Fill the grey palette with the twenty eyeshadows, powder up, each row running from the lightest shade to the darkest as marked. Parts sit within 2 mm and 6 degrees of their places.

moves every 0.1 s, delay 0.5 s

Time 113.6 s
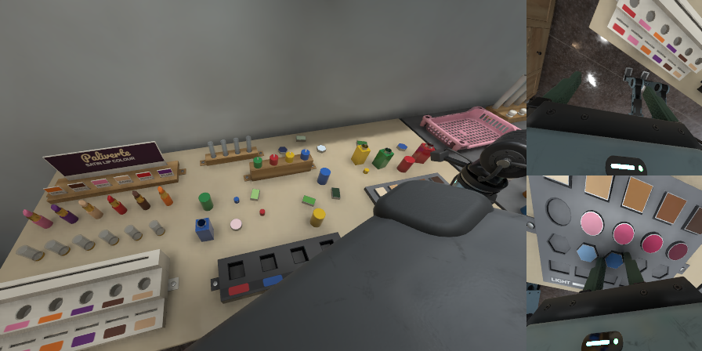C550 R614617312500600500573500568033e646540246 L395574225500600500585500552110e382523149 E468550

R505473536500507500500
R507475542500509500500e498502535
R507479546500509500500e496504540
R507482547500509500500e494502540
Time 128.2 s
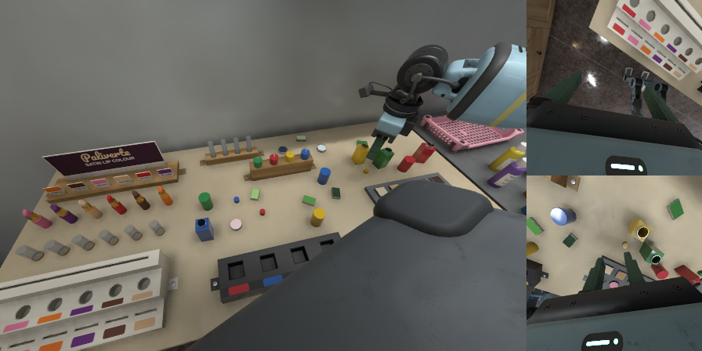C550 R573596351500600500559500581035e630541300 L395574225500600500585500552110e382523149 E468550

R451501524e455497529
R452504523
R456510522501499500500
R462520519
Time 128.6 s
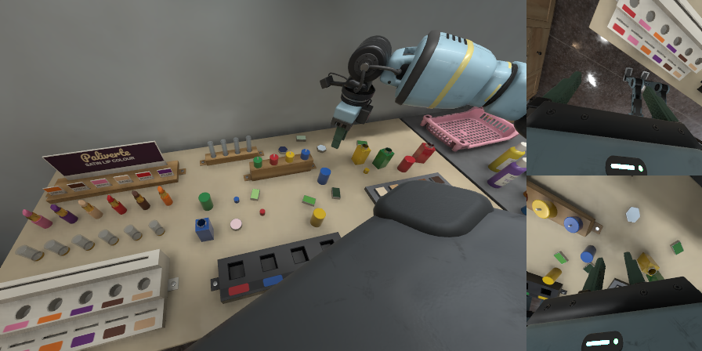C550 R551596362501600500558500581035e614541317 L395574225500600500585500552110e382523149 E468550

R469527516
R480528511
R489522506
R496512503
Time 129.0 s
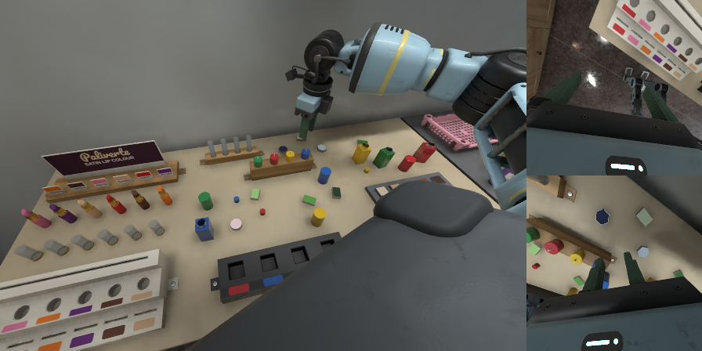C550 R531598372500600499557501582035e594541328 L395573225500600500585500552110e382523149 E468550

R499505501
hold
hold
hold
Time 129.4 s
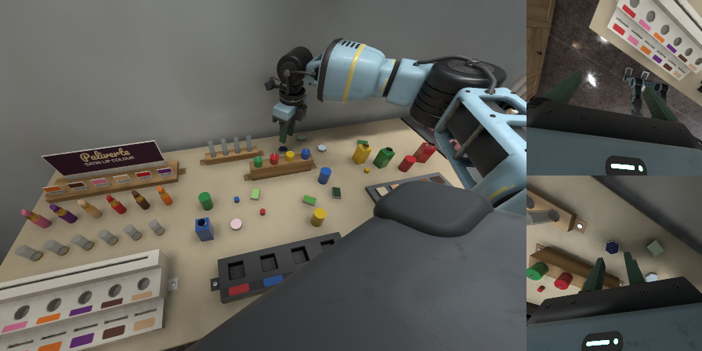C550 R521608377500600499557500582035e583545331 L395573225500600500585500552110e382523149 E468550

R500503499500508500506
R500506499500516500500
R500509499500519500500
R499510498500519500500
R499512498499519500500
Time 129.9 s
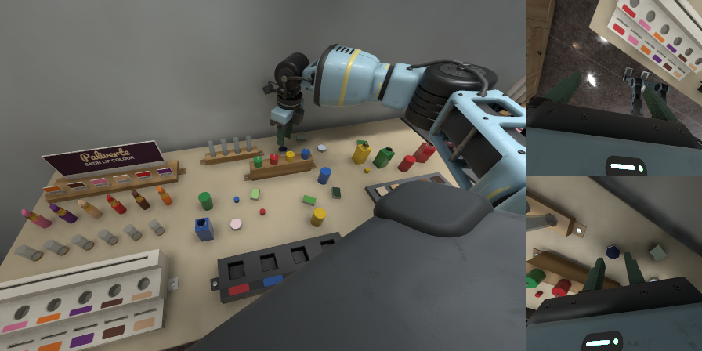C550 R521610377500600500557500582035e583546331 L395573225500600500585500552110e382523149 E468550

R499512499499517500500
R500511500500511500500
R500509500
R500507500
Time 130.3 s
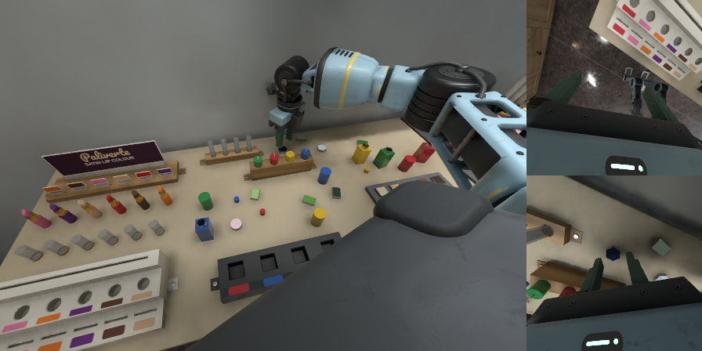C550 R521613376500600500574500568041e583547331 L395573225500600500585500552110e382523149 E468550

R500504500
hold
hold
hold
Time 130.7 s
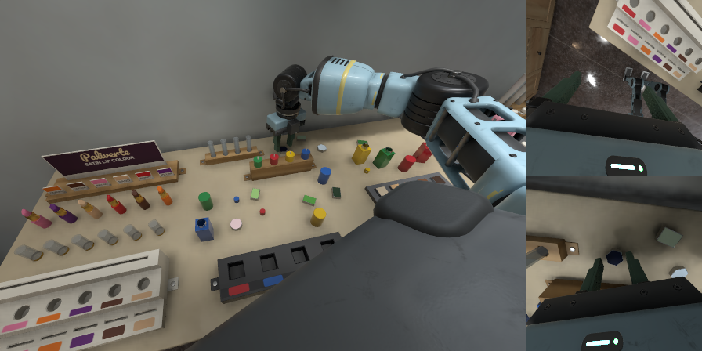C550 R521617376500600500586500551041e582549331 L395573225500600500585500552110e382523149 E468550

R500500500500500500485
hold
hold
hold
hold
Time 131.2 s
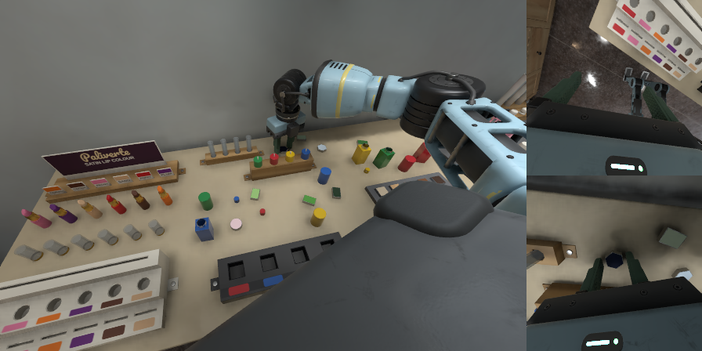C550 R521619376500600500586500552041e582550331 L395573225500600500585500552110e382523149 E468550

R500498500
R501491499e502493500
R502481499e504487500
R506469497500499500500e510486498
R511459494e515484497
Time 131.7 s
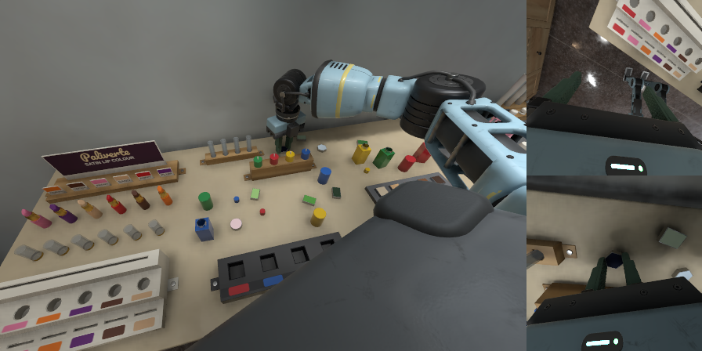C550 R521619376500600500586500552028e582550331 L395573225500600500585500552110e382523149 E468550

R519456491500498500500
R527462486500497500500
R535473483
R542485479499498500500
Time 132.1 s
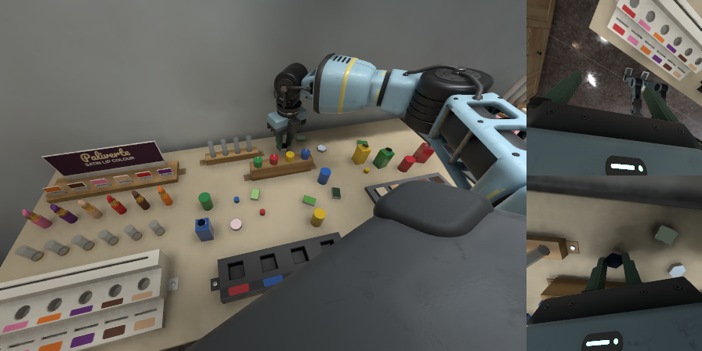C550 R522612375500600500585500552028e584546331 L395574225500600500585500552110e382523149 E468550

R546493477499498500500
R548497476500498500500
R550499476500497500500
R550500476
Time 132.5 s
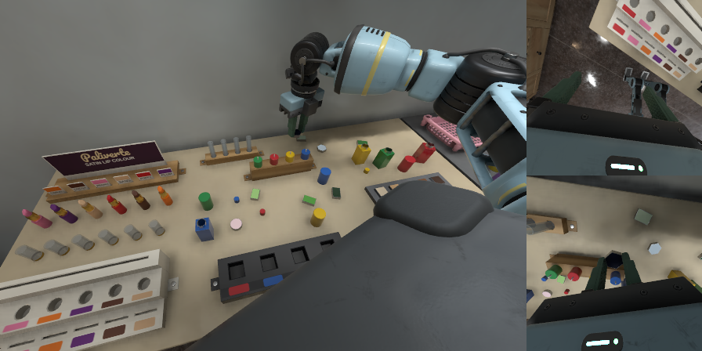C550 R533595370500600501584500554028e597540327 L395574225500600500585500552110e382523149 E468550

R550501475500498499500
R550501475500498499500
R549502476499497500500
R549505476499497500500
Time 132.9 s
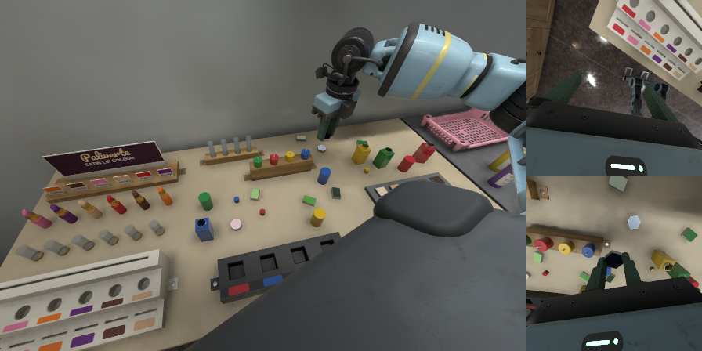C550 R553593360500600500582500557028e616541315 L395574225500600500585500552110e382523149 E468550

R549508476e527503455
R548510476500498499500e523506454
R547512477500498500500
R548512477500498500500
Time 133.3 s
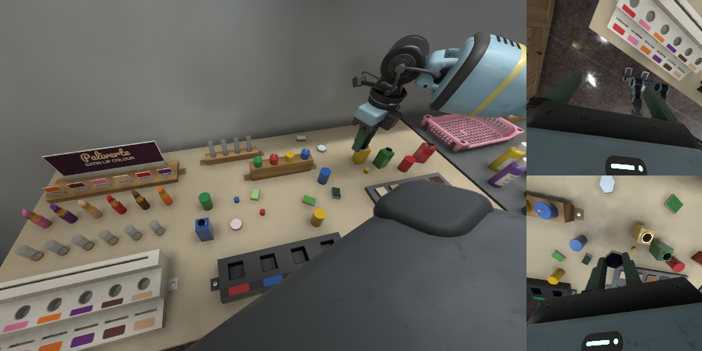C550 R575594349500600500580500560028e632541297 L395574225500600500585500552110e382523149 E468550

R549512476500498499500
R548512476500498499500e509502454
R548512476500498500500
R548512477500498500500
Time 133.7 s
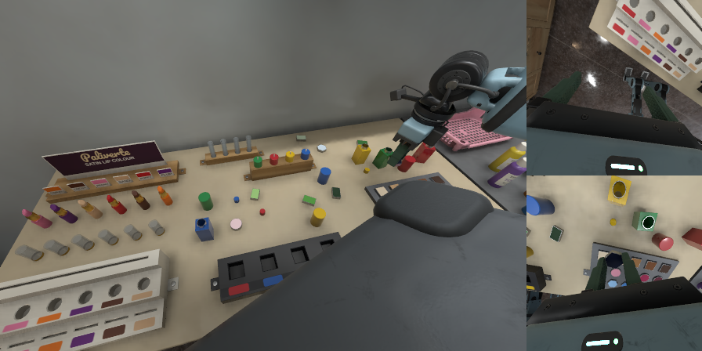C550 R595598338500600500578500563028e642542277 L395574225500600500585500552110e382523149 E468550

R547512478500498500500e501500463
R542512480500498500500e499503470
R533511484500498499500e499501477
R521510490e499501488
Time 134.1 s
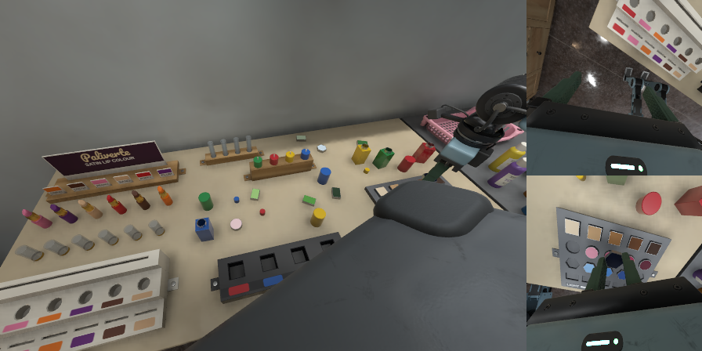C550 R616603327500600500576500565028e646542256 L395573225500600500585500552110e382523149 E468550

R511508495
R504507498
R501504500
hold
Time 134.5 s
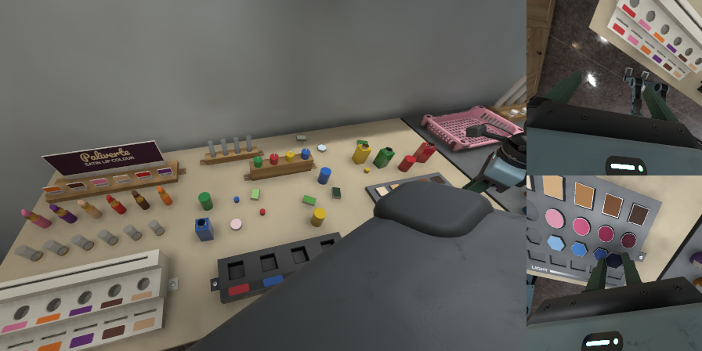C550 R634607318500600500574500568028e646542243 L395573224500600500585500552110e382523149 E468550

hold
hold
R499505500
R499511500
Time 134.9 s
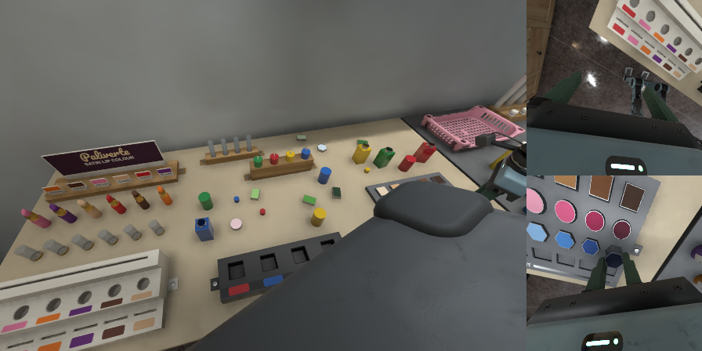C550 R637610317500600500574500568028e646542241 L395573224500600500585500552110e382523149 E468550

R499512501
R500511501
R500508501
R500505500
R500504500
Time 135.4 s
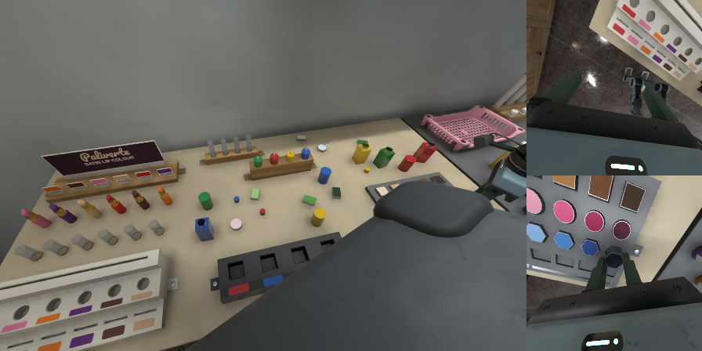C550 R637612317500600500573500568028e646543242 L395573224500600500585500552110e382523149 E468550

hold
hold
R500500500
hold
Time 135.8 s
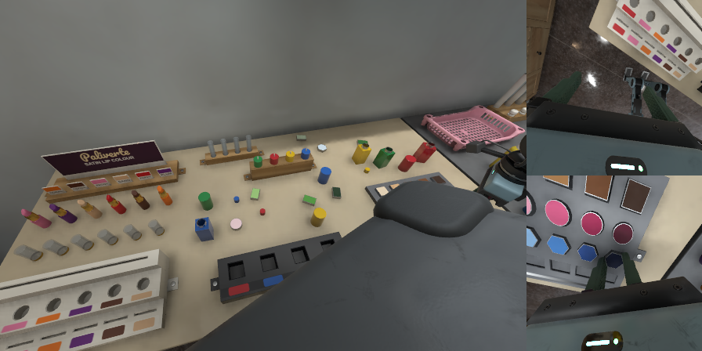C550 R637616317501600500574500568028e646543243 L395573225500600500585500552110e382523149 E468550

hold
hold
R500500500500500500505
hold
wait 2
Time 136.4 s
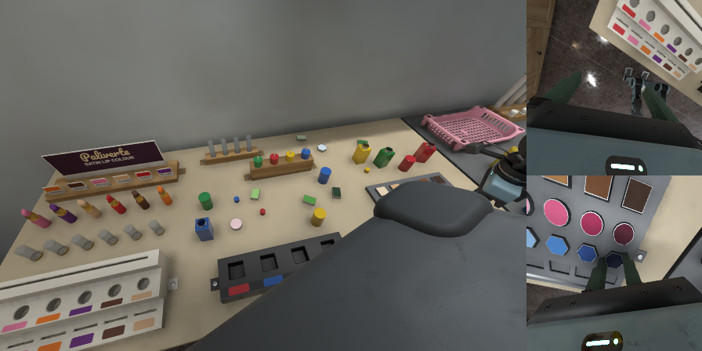C550 R637616317501600500574500568028e646543243 L395573224500600500585500552110e382523149 E468550

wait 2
R500498500
R500488500
R500477500
R500465499e499494496
R500456499500499501500e499494495
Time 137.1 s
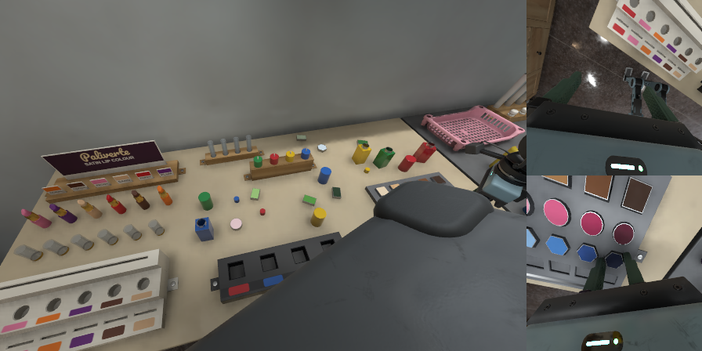C550 R637616317501600500574500568033e646543243 L395573224500600500585500552110e382523149 E468550

R500457499e500493495
R500466500500500500500e500493499
R501480500
R500491500
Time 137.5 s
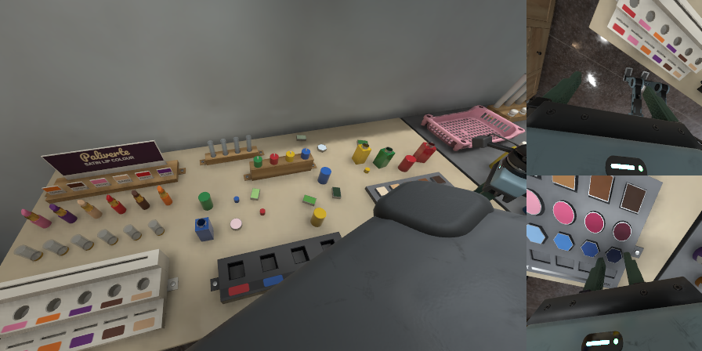C550 R637607317501600500574500568033e646540241 L396573224500600500585500552110e382523149 E468550

hold
hold
hold
B501501498
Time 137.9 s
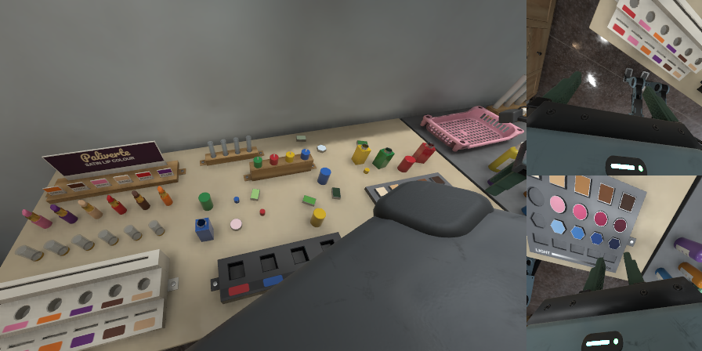C550 R637592317500600500573500568033e646538240 L395573224500600500585500552110e382523149 E468550

B503507491
B507515480
B511523470
B513527465
B513528464
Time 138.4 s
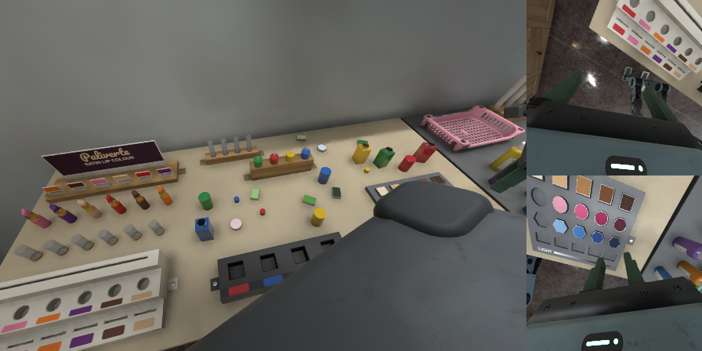C550 R637592317500600500573500568033e646538240 L395573225500600500585500552110e382523149 E468550

B512525467
B509519475
B505511486
hold
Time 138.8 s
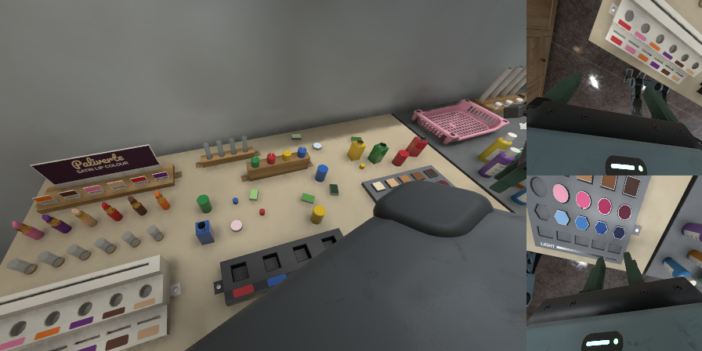C550 R637592317500600500573500568033e646538240 L395573224500600500585500552110e382523149 E468550

hold
hold
hold
hold
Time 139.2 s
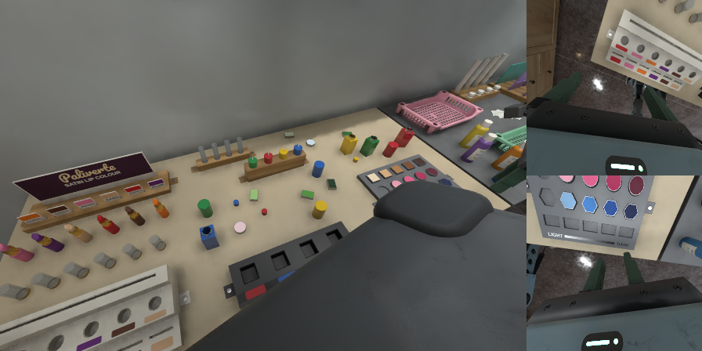C550 R637591317500600500573500568033e647538240 L396573225501600500585499552110e383523149 E468550

hold
hold
R499500500
R496500501
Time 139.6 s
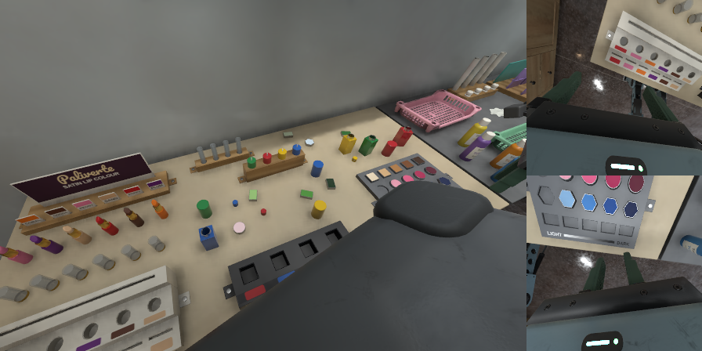C550 R637592317500600500573500568033e646538240 L395573224500600500585500552110e382523149 E468550

R486500502500498500500
R475501503500496500500
R463501505500495500500e501501514
R453501506500494500500e501502521
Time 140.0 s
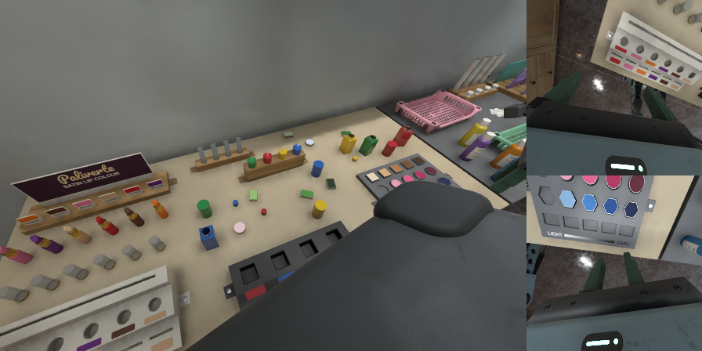C550 R636592317500600500573500568033e646538240 L395573224500600500585500552110e382523149 E468550

R447501506500493500500e501502526
R445501506500493500500e500501532
R444501505500493501500e498500536
R444502504500492501500e495501541
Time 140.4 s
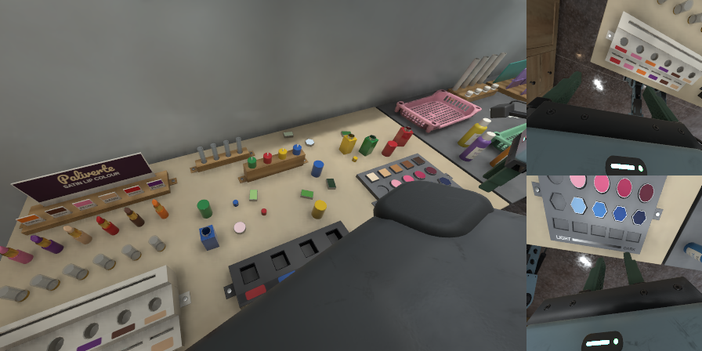C550 R627592318500600500570500571033e646537244 L395573224500600500585500552110e382523149 E468550

R445502503500492500500e493503544
R445501502500493500500e490503547
R445501501499493501500e485502550
R445501499500492501500e481503551
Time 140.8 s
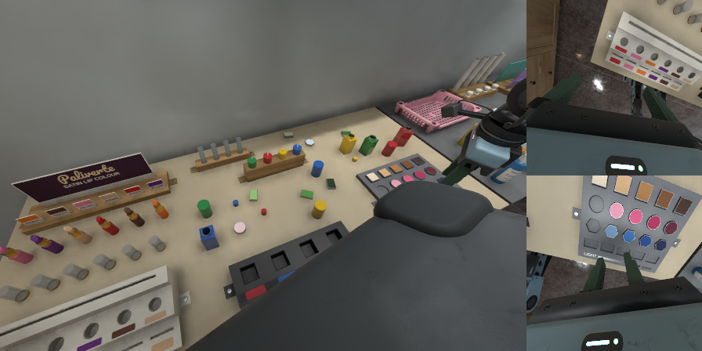C550 R603593321500600500562499578033e646538257 L395573225500600500585500552110e382523149 E468550

R445501497500492500500
R445501497500493500500
R445502495499493501500
R445501493500493501500
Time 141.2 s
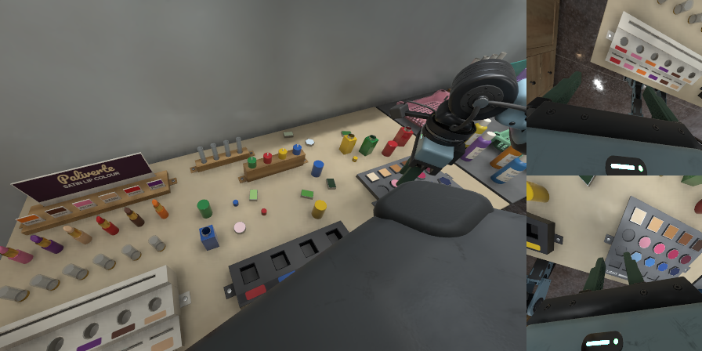C550 R579593323500600500553500585033e642539278 L396573224500600500585500552110e382523149 E468550

R446501491500493500500
R446502489500492500500
R446503489500492501500e447503539
R447506488500493501500e447502533
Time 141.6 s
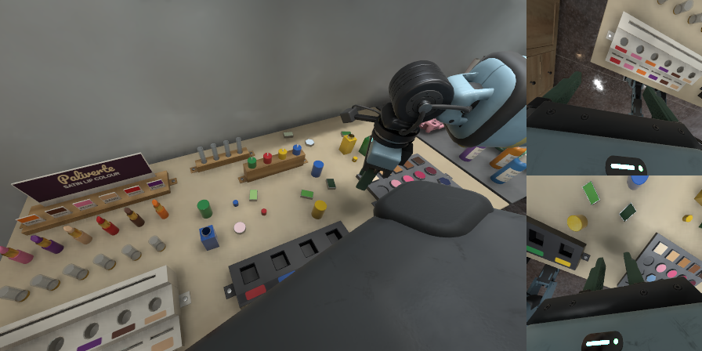C550 R555594321500600500543500590033e630541301 L395573225500600500585500552110e382523149 E468550

R448509486500493500500e443505529
R448512485500493500500e441509524
R448514485500492500500e441511519
R449514484500492501500e443509513
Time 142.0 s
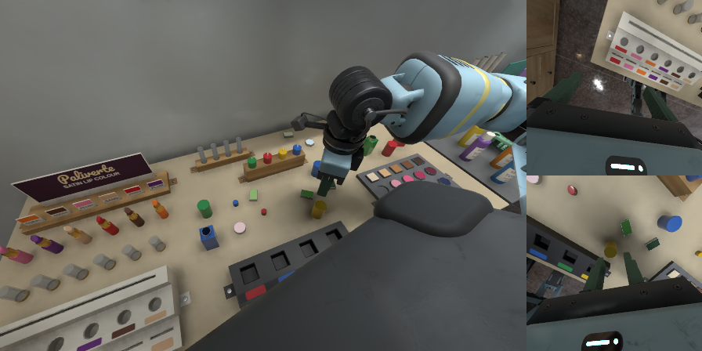C550 R532595317500600500532500595033e609543320 L396573224500600500585500552110e382523149 E468550

R452515484500493501500
R456516486500494501500
R467515489500495500500
R478513493500497500500
